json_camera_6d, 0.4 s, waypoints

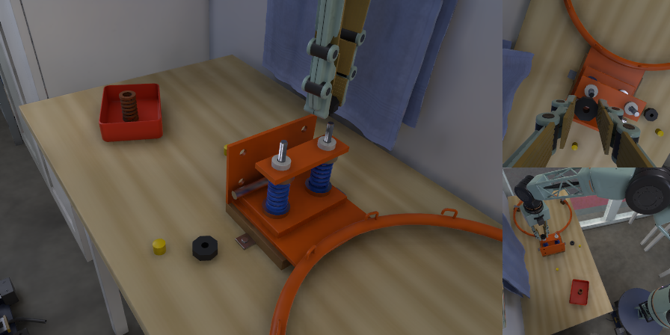R 104 -103 567, -6 78 62, -62 46 -64, 34. Camera 465, 5 -78 -62
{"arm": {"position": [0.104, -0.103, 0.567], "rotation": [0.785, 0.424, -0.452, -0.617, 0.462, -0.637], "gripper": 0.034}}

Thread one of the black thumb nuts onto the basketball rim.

{"arm": {"position": [0.113, -0.089, 0.558], "rotation": [0.946, 0.242, -0.217, -0.320, 0.576, -0.752], "gripper": 0.028}}
